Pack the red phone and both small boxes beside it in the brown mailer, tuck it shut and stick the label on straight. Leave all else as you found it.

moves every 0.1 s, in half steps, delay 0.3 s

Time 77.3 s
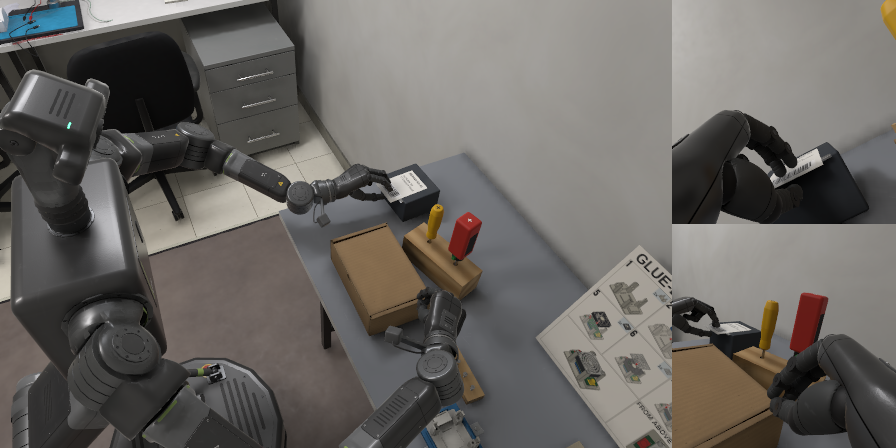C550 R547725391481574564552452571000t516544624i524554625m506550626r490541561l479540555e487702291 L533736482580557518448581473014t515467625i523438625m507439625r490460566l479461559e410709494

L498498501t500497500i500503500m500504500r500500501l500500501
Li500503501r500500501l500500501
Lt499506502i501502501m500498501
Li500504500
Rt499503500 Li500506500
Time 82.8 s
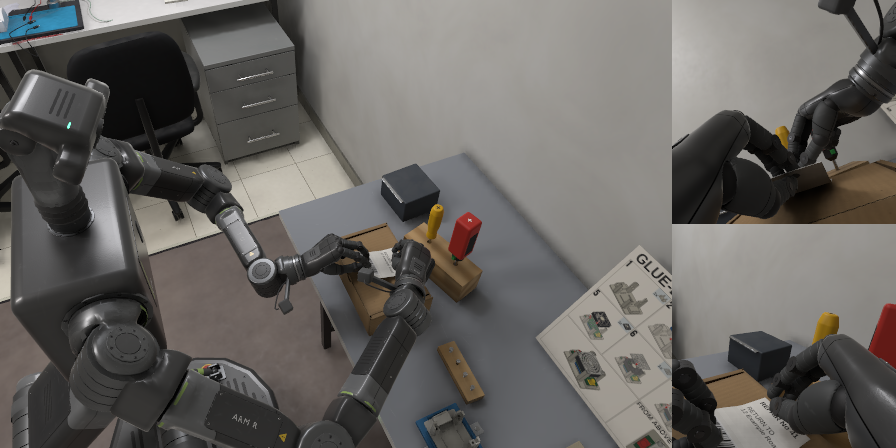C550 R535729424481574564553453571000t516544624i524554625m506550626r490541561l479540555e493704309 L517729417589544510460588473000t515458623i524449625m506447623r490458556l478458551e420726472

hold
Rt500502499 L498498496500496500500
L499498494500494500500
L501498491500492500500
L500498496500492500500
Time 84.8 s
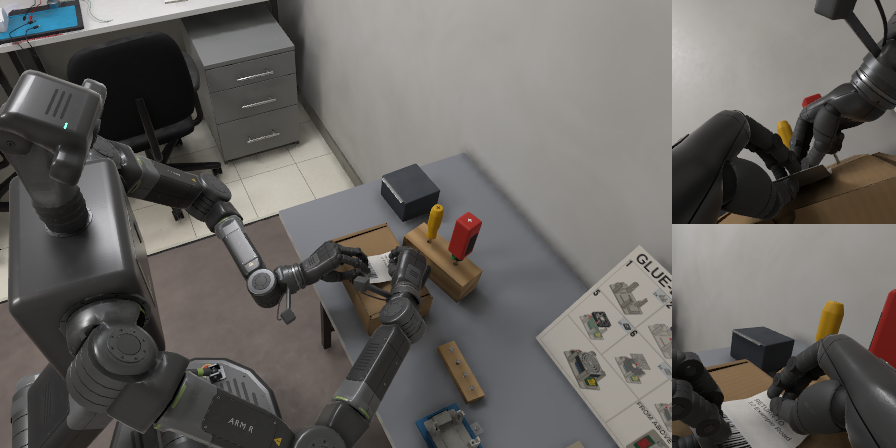C550 R534733422481573565552451570000t516545624i524554625m506551625r490541561l479540555e491708309 L516731416588544516462588471000t515460623i525448625m507445624r490457556l478458551e421728467

Rt499503499m500497499 Lt500508500m499496501r500501504l501502505
Lt500507501i499496501r500502507l500501503
L497498499t501505501l501502505
Rt500502499 L489496496m500499501r500501505
R497518499 L482494493t501506501i500496500m500495501r500500502
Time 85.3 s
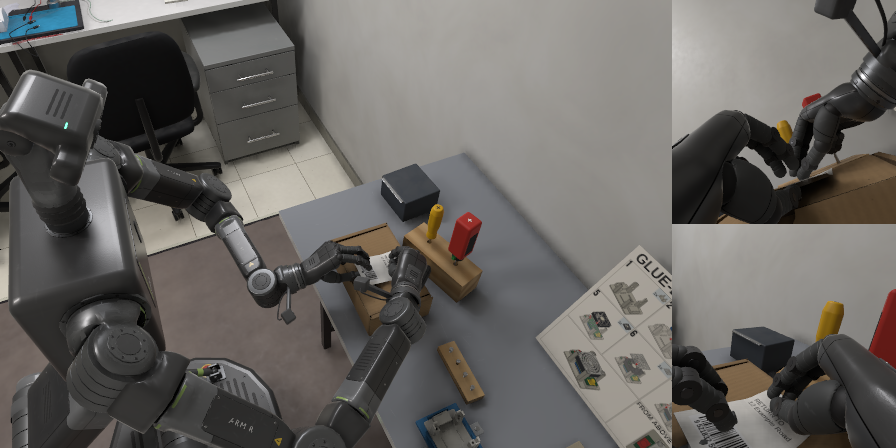C550 R535733422481573565552451570000t516545624i524554625m506551625r490541561l479540555e491708309 L516731416588544516462588471014t514469623i525440625m507439625r490458560l478460555e421728467

R487518495 L469492494t501513500i500490500m500490500r500500502l500500502
R476518491 L459490496t502514500m500491500r500500501l500500501
R470518487m499498500 L449488502t501513499
R468518487 L441488506t500511499
R465518489 L442488512i500499500e470500526
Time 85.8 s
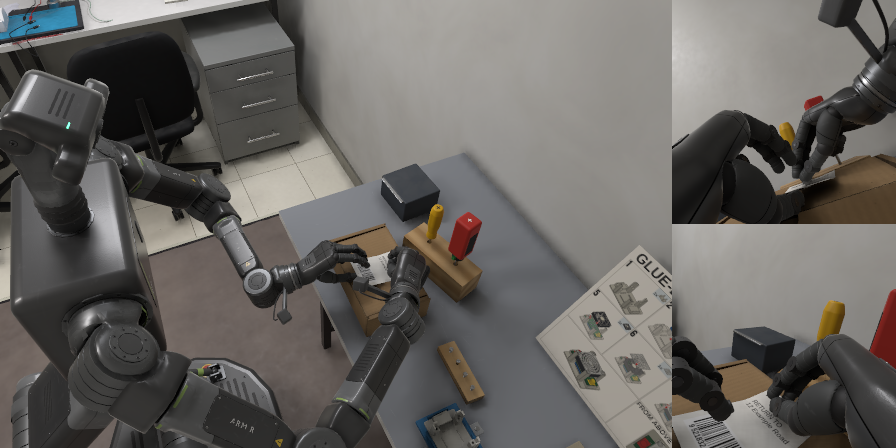C550 R533733422481573565552451570000t516544624i524554625m507551624r490541561l479540555e491708308 L514730415589544516462588471028t515475625i524432625m506432625r490460566l479461559e420728467

R461518491 L446490517t499502500e472498527
R463518490 L449488518t499494501e470498526
R462518488e497492477 L452488514t499492501e470500522
R462518488t502512496i498494498m499486494e497490477 L467490510e481498512
R462518488t503522490i497488495m498481490r500500499e496490480 Lt500496500
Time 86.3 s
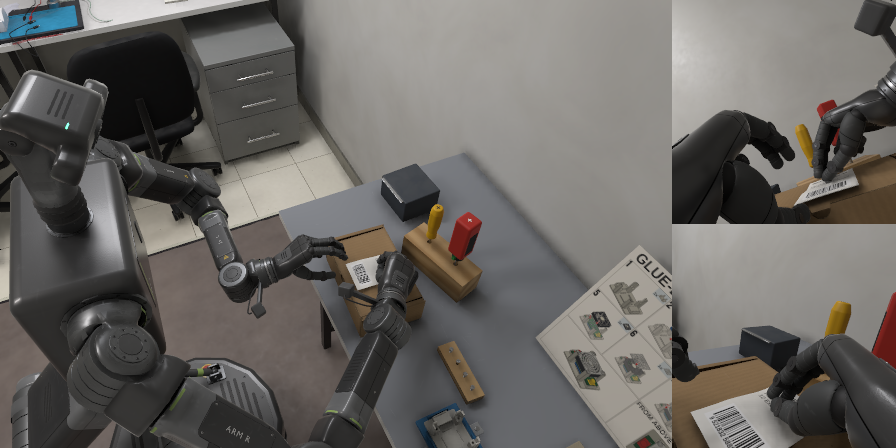C550 R527733419482573566553451569000t515545623i524554625m506557628r490541561l479540555e489706302 L500727417588544516462588471043t515487624i524428626m506429625r490460566l479461560e413729473

R462518488t502519492i497489496m498479491r500501498l500501499e496492480
R464516487t502511495i498492497m496484493e496492480
R464514487t501509496i498493497m495487494e498488479
R466514486t502511496i498492497m496486493e497488484
R474518490t503511495m500484492e497494488
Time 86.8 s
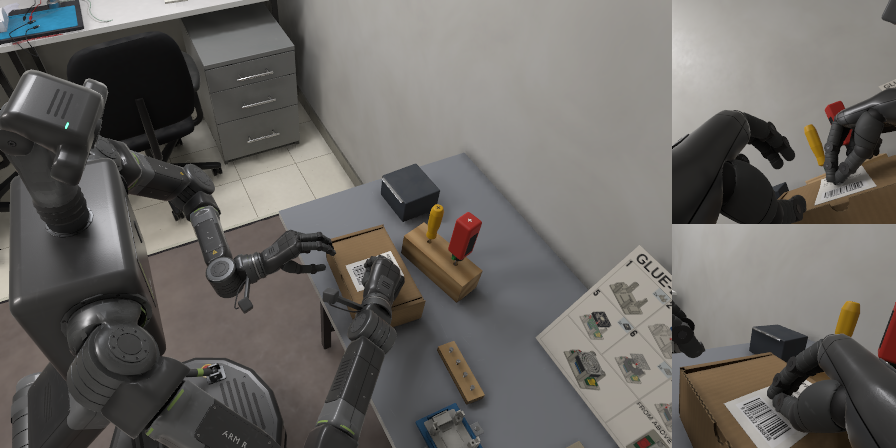C550 R519734416482573566553451569000t515549622i524554625m510556628r490542559l478540554e489704296 L495726419588544516462588471035t515478624i524428626m506429625r490460566l479461560e408729476

Rt503512494i498491496e498500496 L500500500
Rt502509496i498492497m498486494r500501498l500501498
Rt501501499i499497499m496491496
Rt500497501i499499500m497493498r500501498
Rm498493497r500499500l501499501
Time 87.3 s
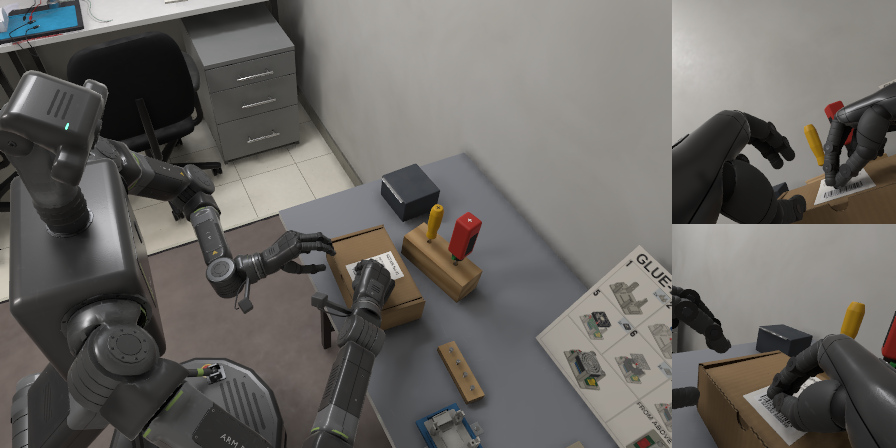C550 R515734414482573566553451569000t515550622i524554625m510556627r490542559l478541553e488701292 L495726419588544516462588471035t515478624i524428626m506429625r490460566l479461560e408729476

Rt501498500m499493497r500499502l501499502
L503502501
Rr500499502l500500502
hold
Rm500492497
Rt501501500 L501500502
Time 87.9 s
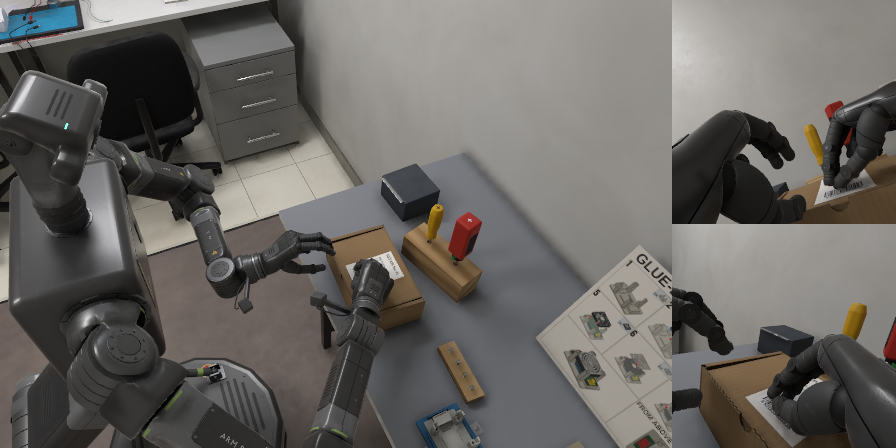C550 R514734414482573566552451570000t515546623i524554626m506556627r490542559l479541553e488701293 L495726419588544516462588471035t515478624i524428626m506429625r490460566l479461560e408729476

Rl501499500
R495514498r500500501
R489510500496506502500
R482506499e495502493
R474506496497504503500e490510491
R476508495e487514490
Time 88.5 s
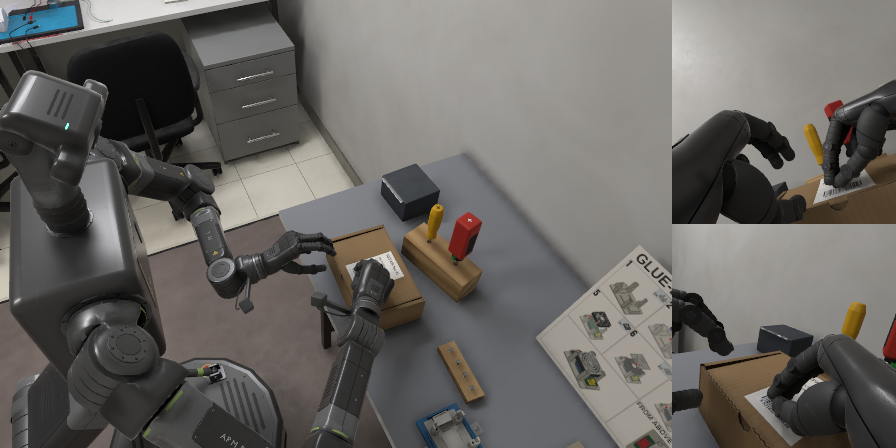C550 R514734414482573565553451569000t515546623i524554626m508556627r490541560l479540555e488701292 L495726419588544516462588471035t515478624i524428626m506429625r490460566l479461560e408729476

R481514495
R486516497498500501500
hold
hold
hold
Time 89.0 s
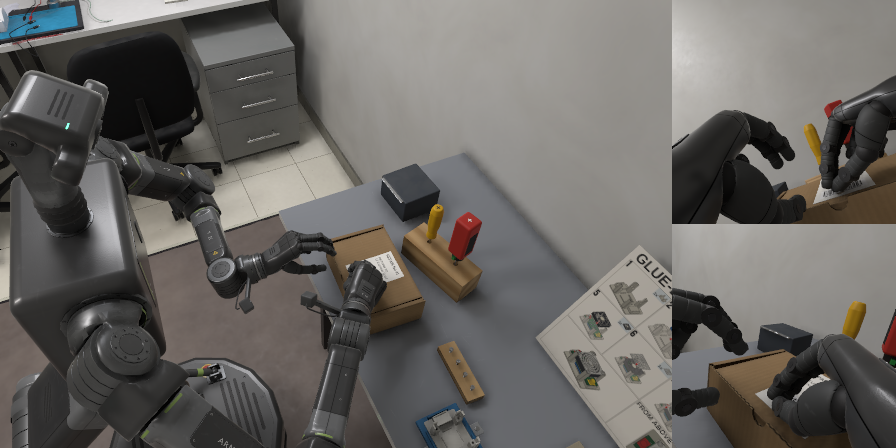C550 R511734413484573566555451568000t515546623i524554626m508556627r490541561l479540555e486703290 L495726419588544516462588471035t515478624i524428626m506429625r490460566l479461560e408729476

R494490501 L504478515498504501500t500505500i500495500m500495500
R494462496 L510456528496508502500
R502432484500504500500t501495501i500503500m499499498r499500501l500500501 L514444538497508503500
R507416466501508497500t501485502i501512501m500512500r500500502l500499502 L514446538495508504500m500498500e502458545
R511416450504512494500t501478501i501513500m500517500r500500504l500498503 L514446538495510504500e501454548
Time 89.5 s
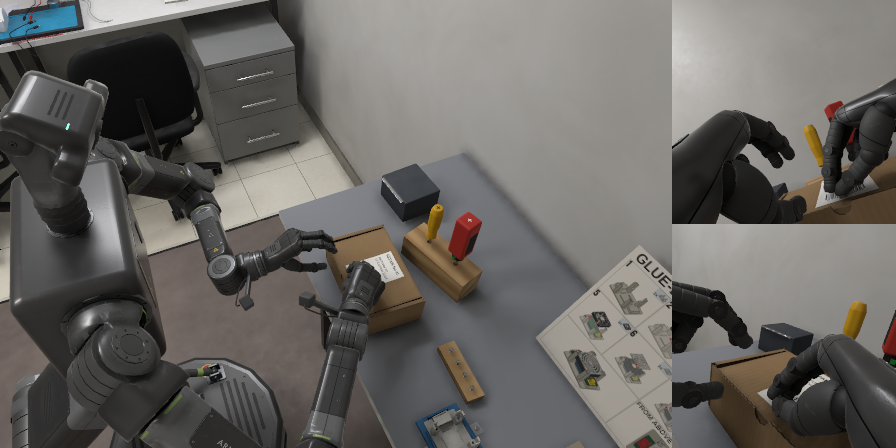C550 R510733413484574565555452568000t515545623i524554626m507553627r490541561l479540555e486704290 L496724421588544514461587471039t515480624i524426626m506426625r490460566l479461560e408728477

R515420439505514491500t500482501i500514500m500516500 L514448538497510503500e497454545
R517424434507518491500l500500502 L512448538496508502500e494456542
R516428436507518491500t499496500r500500502 L511450535496508502500
R509458459504512494500 L508468523
R503482486r500499501l500501501 L502486510
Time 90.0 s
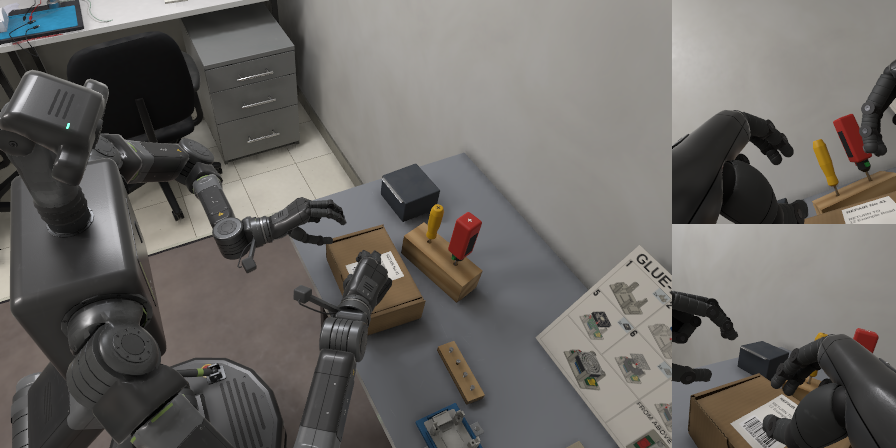C550 R513713402493573568559448562030t516524625i524569626m507570626r490541564l479538558e482698281 L500711430588548506455585471045t515483624i524423626m506423625r490460566l479461560e408718488

R500498500
hold
hold
hold
hold
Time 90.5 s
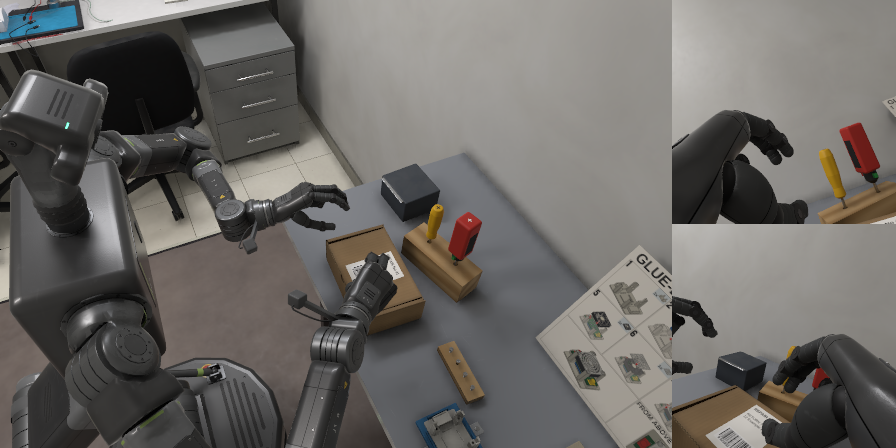C550 R515706395501571570561444556034t515522625i524571626m507571626r490540566l478539559e477694273 L501706433587549502454584472045t515483624i524423626m506423625r490460566l479461560e407712493

hold
hold
L498498501
hold
hold
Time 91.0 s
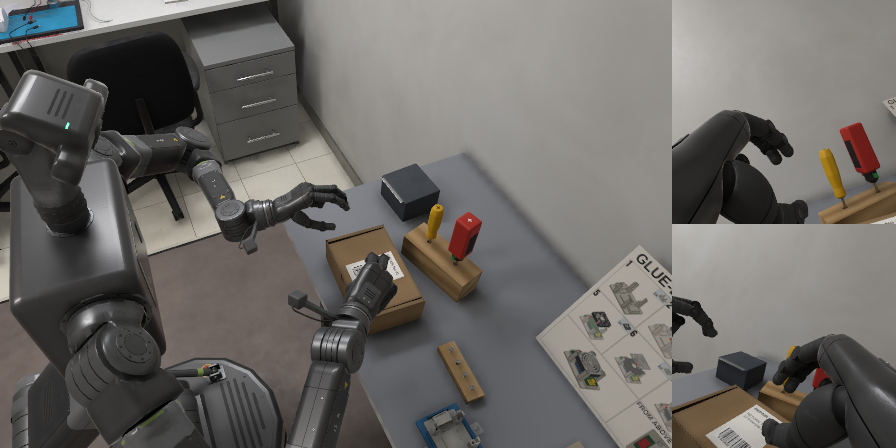C550 R515706395501571570561444556034t515522625i524571626m507571626r490540566l478539559e477694273 L501706433587548502454584472045t515483624i524423626m506423625r490460566l479461560e407712493

hold
hold
hold
hold
hold
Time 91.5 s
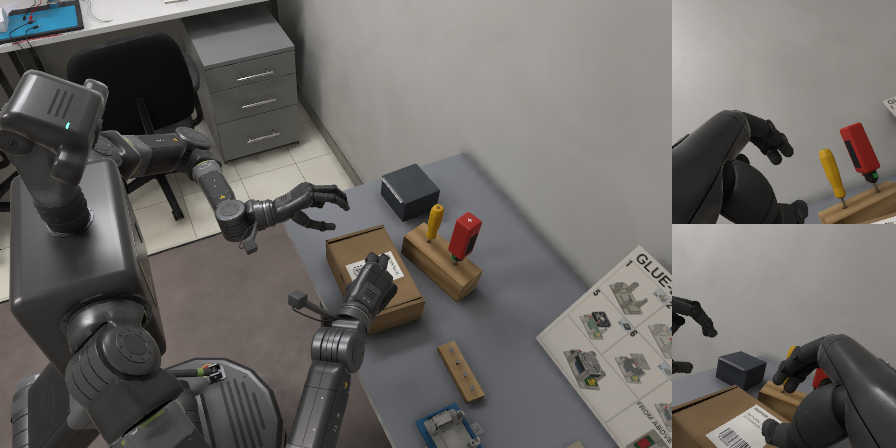C550 R515706395501571570561444556034t515522625i524571626m507571626r490540566l478539559e477694273 L501706433587548502454584472045t515483624i524423626m506423625r490460566l479461560e407712493

done
